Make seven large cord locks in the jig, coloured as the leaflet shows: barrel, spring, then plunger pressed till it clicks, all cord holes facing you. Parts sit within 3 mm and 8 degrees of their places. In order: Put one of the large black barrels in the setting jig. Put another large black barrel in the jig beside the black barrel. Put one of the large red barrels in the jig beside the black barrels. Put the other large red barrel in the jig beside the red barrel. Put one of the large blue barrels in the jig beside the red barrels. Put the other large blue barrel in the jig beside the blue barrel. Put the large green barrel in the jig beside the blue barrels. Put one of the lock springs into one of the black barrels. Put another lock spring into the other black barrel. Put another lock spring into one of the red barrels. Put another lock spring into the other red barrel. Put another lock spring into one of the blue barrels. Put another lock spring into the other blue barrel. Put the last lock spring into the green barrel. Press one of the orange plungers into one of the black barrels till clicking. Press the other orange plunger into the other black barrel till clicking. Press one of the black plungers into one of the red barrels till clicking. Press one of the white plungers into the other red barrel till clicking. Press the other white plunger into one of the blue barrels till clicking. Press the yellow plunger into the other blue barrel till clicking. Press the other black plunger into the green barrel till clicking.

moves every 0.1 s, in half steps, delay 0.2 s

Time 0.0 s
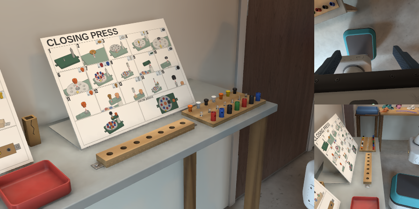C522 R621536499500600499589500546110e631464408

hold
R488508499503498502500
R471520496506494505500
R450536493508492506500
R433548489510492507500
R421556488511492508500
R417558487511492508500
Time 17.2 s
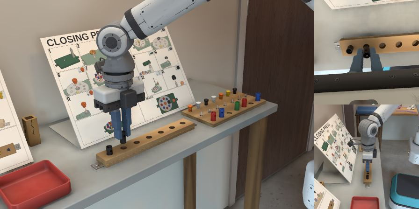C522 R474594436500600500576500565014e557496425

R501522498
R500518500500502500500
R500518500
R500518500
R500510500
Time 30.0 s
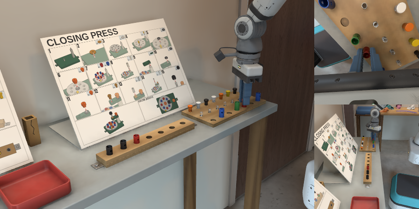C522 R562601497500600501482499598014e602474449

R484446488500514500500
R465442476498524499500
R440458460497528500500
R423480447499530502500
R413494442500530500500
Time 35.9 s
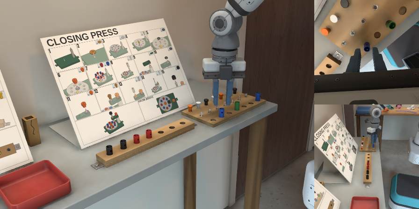C522 R542594480500600500600500498024e597472439

R502534501
R502534501
R500522500
hold
hold
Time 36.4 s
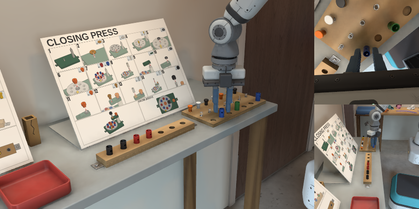C522 R542600480500600500600500498024e594474442

R500500500500500500476
hold
hold
hold
hold
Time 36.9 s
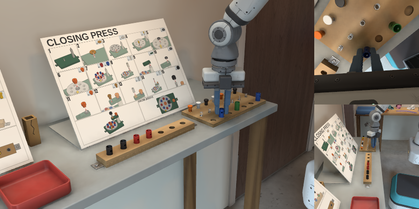C522 R542601480500600500600500498015e593475442

hold
R500482500
R498464499500498500500
R483450490500488500500
R464448478500476500500
R439464464500470500500
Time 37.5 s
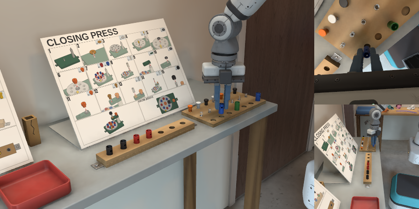C522 R541596480500600500600500500014e595473441

R422482454500468500500
R413496449498468499500
R413498449499470502500
R413500449499470502500
R413502449499470502500
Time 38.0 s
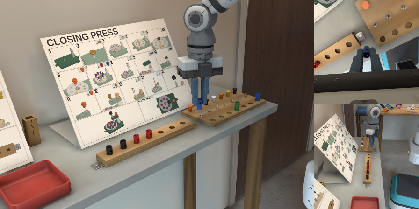C522 R522589469501600500596499528014e590474436

R416506452500470500500
R425512456500470500500
R447522467499470502500
R469526481499472502500
R486516492500482503500
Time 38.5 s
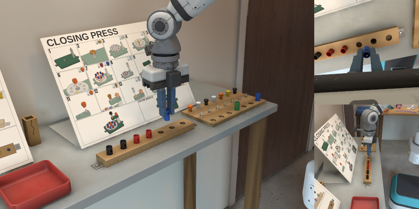C522 R500591456501600500584499554014e576482433

hold
hold
hold
R500510500500502500500
R501518498500504500500
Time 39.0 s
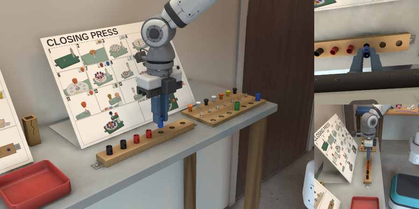C522 R497594455499600500577500563014e572484432

R501520498
R501516498
R500518500
R500518500
R500512500
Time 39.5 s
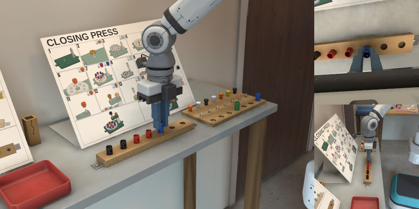C522 R497598454499600500579500562014e570485433

hold
hold
R500500500500500500510
hold
hold
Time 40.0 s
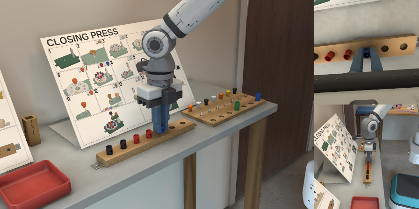C522 R497600454499600500579500562014e569486433

hold
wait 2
R500476500
R505452504
R525446516
R549456535500498500500
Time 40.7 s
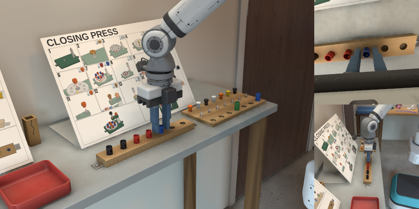C522 R497599455500600500579500562024e570486433

R571474551498496499500
R585488559500496497500
R592498564501496498500
R592500564500496500500
R592500564500496500500
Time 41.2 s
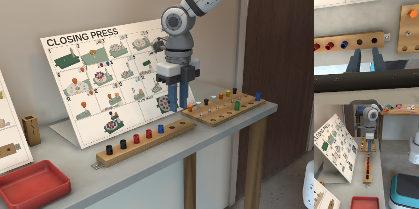C522 R512589465500600500577500564024e583478435

R592500564501496498500
R593500565501496498500
R593500565501496498500
R591498566
R592498564501496498500
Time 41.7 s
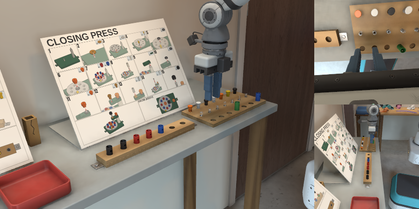C522 R537589482499600499575501567024e596473440

R593500565
R592502564501496498500
R586504562501496498500
R579508557501496498500
R560518543
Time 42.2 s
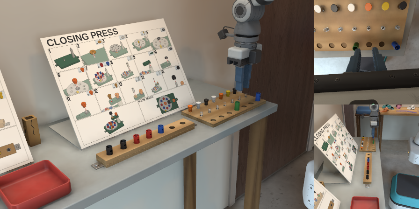C522 R563589499499600499572501569024e607471444

R537524528501496498500
R516518512
R504506505
hold
hold
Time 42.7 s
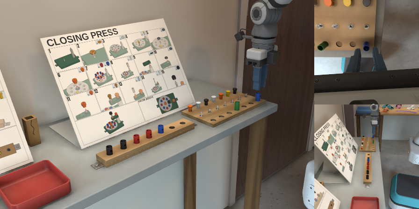C522 R576593509500600499570501571024e610472450

R498520499
R496536499
R497536500
R500522500
R501510498
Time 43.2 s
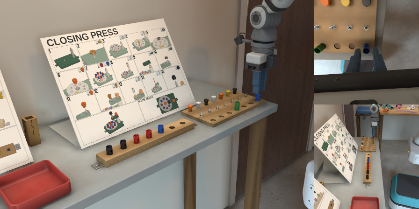C522 R576597509500600500570500571024e609473452

hold
hold
R500498500500500500476
R500500500
hold
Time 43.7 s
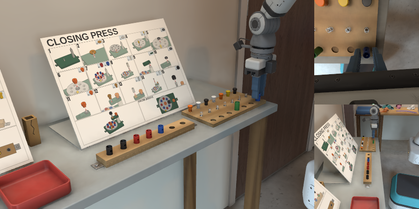C522 R576600509500600500570500571024e608474454

hold
hold
hold
R500482500
R497464498
R484448488502502501500
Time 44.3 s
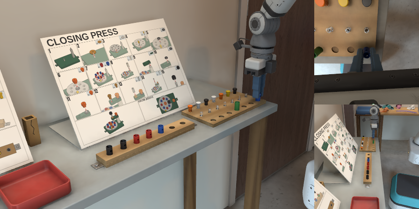C522 R576600509500600500570500571014e608474454

R467444477
R442458461500502500500
R421480448498504499500
R413494442
R415498441499502502500
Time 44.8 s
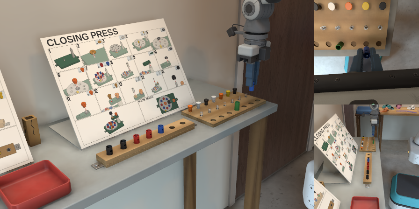C522 R566588503500600501571499570014e609471445

R415500441
R415500441499502502500
R415502441499504502500
R413500442
R413500442499502502500
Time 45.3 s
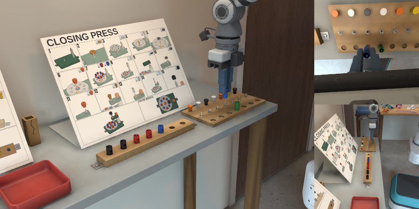C522 R543588487500600501573499568014e600472441

R415500441
R415500441499504502500
R415502441
R419508444
R427516450499502502500
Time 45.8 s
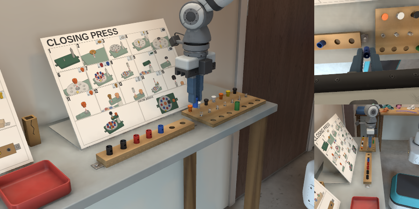C522 R519588471500600500575500566014e589475437

R449526464499504502500
R472530481
R488520493
R497506498500500500500
hold
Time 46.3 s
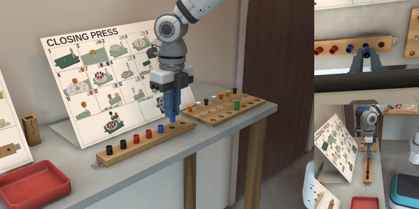C522 R505593461500600500576500565014e577481435

hold
R500510500
R500518500
R500520500
R500516500
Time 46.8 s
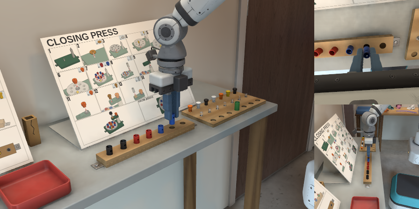C522 R505595461500600500576500565014e576482435

R500516500
R500518500
R500512500
hold
hold
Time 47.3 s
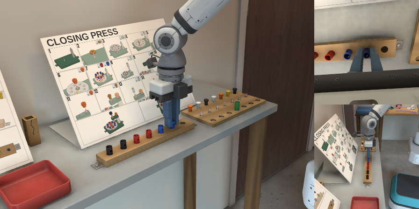C522 R505600461500600500576500565014e573484436

R500500500500500500510
hold
hold
R500500500
hold
hold
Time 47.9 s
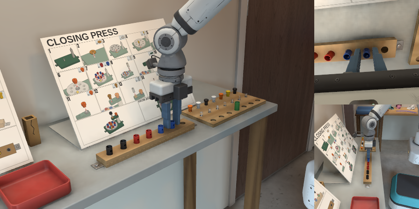C522 R505600461500600500576500565024e573484436

R500476500
R506456502
R528452516500496500500
R553462533500490500500
R575478547500490500500
R587492553500490500500
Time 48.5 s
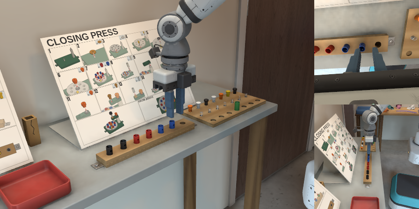C522 R509592464500600500575500566024e578481435

R592498557501490498500
R593498560501490498500
R594500558501490498500
R594500558500490500500
R589502555501490498500
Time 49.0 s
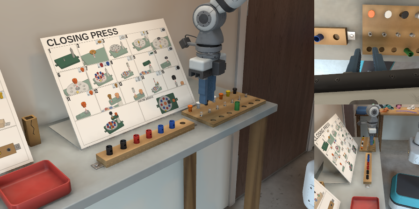C522 R533590478499600500568500573024e593474438

R581506551501488498500
R561516539501488498500
R541520526501490498500
R519514512
hold
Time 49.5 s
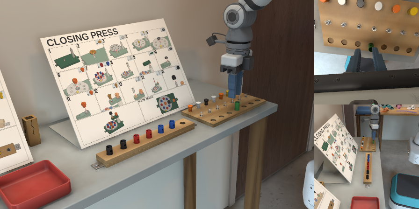C522 R554592491499600500560501580024e603471442

hold
hold
R500518500
R503536500
R501536498
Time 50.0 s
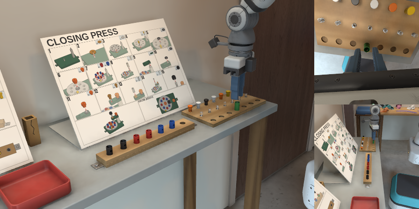C522 R555594492500600500559500581024e603472443

R500522500
R500510500
hold
hold
R500498500500500500476
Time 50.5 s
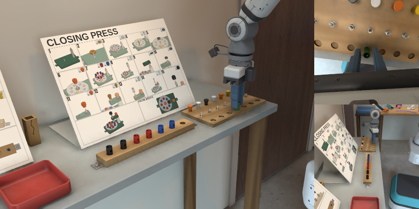C522 R555601492500600500559500581024e599474447

hold
R500500500
hold
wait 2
R500484500
R497466498
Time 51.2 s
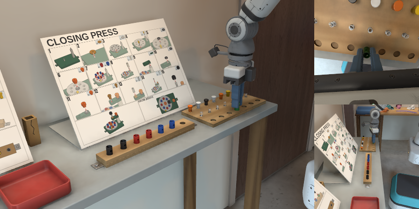C522 R555601492500600500559500581014e599474447

R484450491500504500500
R467448480500508500500
R443462467500510500500
R423480457499510502500
R416494452497510500500
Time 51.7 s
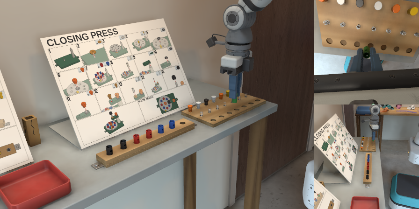C522 R552591489500600500561500579014e602471442

R416500452499510502500
R415500451499510502500
R415502451500510500500
R419506454500512500500
R429512459499512502500
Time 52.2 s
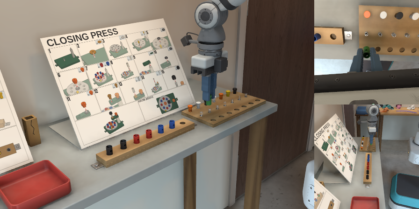C522 R530589477500600500569500573014e592474438

R449520469499510502500
R469526481499508502500
R486518492499506502500
hold
hold
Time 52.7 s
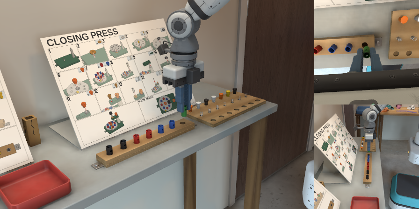C522 R513593468500600500576500566014e581479437

hold
hold
R500508500500502500500
R500516500500504500500
R500520500500504500500
R503518500
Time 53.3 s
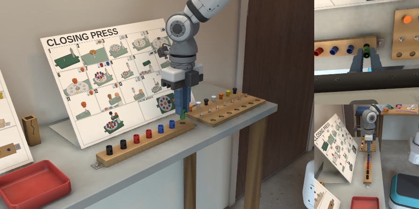C522 R513595467500600500577500564014e580480438

R500518500
R500516500
R500510500
hold
hold
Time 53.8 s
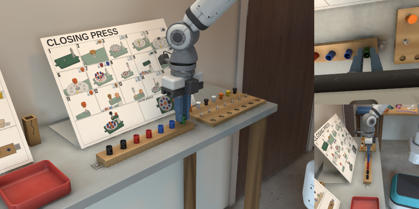C522 R513600467500600500578500563014e578482438

R500500500500500500510
hold
hold
hold
hold
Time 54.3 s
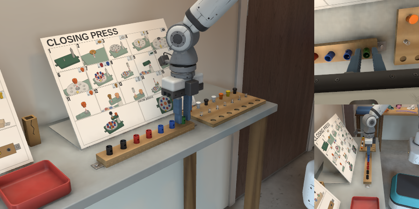C522 R513600467500600500578500563024e578482438

hold
R500478500500500500495
R504460505
R523462522
R543480545
R555494559500498500500
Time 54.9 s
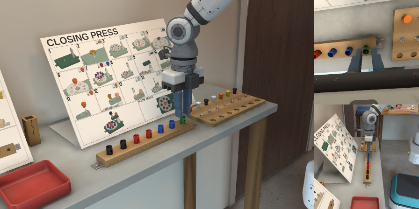C522 R513595468500600500578500563019e580480438

R557504561
R544516548501498498500
R527524530
R512518514
hold
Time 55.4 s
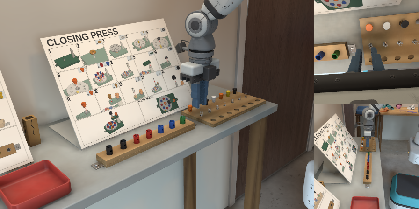C522 R527596482500600500577500564019e587478443

hold
hold
R502512501
R502524501
R502524501
R502516501
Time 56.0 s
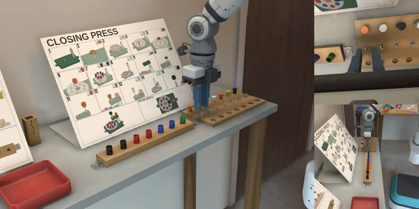C522 R528598483500600500577500564019e586479444

R500508500
hold
hold
R500498500500500500488
R500500500
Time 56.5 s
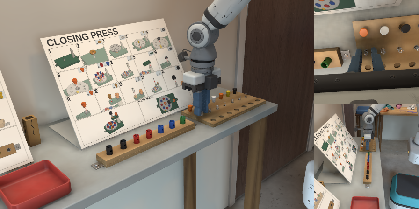C522 R528602483500600500577500564019e584480446

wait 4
R500500500500500500497
hold
hold
R502482501
R501462498
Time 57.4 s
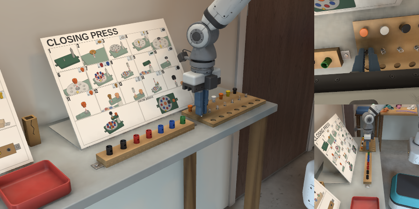C522 R528602483500600500577500564008e584480446

R493442492
R479434482
R457446460
R439466444
R428484436
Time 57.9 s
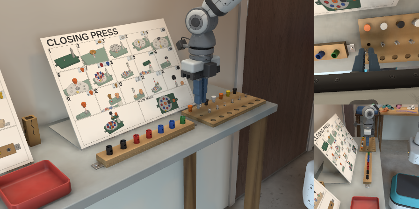C522 R524589481500600500577500564008e588476440

R426496432
R425500431
R425500431
R425500433
R426500432
